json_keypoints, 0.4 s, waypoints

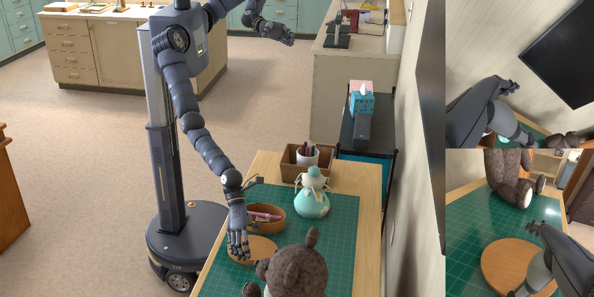R 535 -720 897, 47 -5 -88, 0 -100 5, 96, tips 15 -31 112, 21 124 113, 4 125 114, -12 125 110, -29 121 89. L 473 -62 1388, 28 -95 -13, -95 -30 10, 96, tips 15 12 123, 21 -106 124, 4 -106 125, -13 -107 122, -28 -104 102. Camera 810 -1808 1909, -28 82 -50, 95 30 -4
{"right": {"points": [478.6, -714.1, 1002.4, 535.3, -661.8, 893.7, 534.9, -777.6, 899.7], "thumb": [15.3, -30.7, 112.0], "index": [21.1, 124.3, 112.6], "middle": [3.9, 124.8, 113.6], "ring": [-12.5, 124.6, 109.5], "little": [-29.2, 120.5, 88.8]}, "left": {"points": [438.9, 52.4, 1403.1, 417.7, -78.9, 1393.6, 527.9, -44.5, 1381.6], "thumb": [15.0, 12.0, 123.1], "index": [21.1, -105.6, 124.2], "middle": [4.0, -106.2, 125.3], "ring": [-12.6, -106.9, 121.5], "little": [-28.1, -104.4, 102.2]}}

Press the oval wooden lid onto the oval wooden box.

{"right": {"points": [477.8, -714.5, 976.5, 534.3, -661.8, 867.9, 534.6, -777.7, 873.8], "thumb": [15.2, -30.4, 112.5], "index": [21.0, 123.7, 112.7], "middle": [3.9, 124.2, 114.0], "ring": [-12.1, 124.7, 110.1], "little": [-28.8, 120.4, 89.2]}, "left": {"points": [439.2, 52.4, 1403.0, 418.0, -78.8, 1393.5, 528.1, -44.5, 1381.5]}}
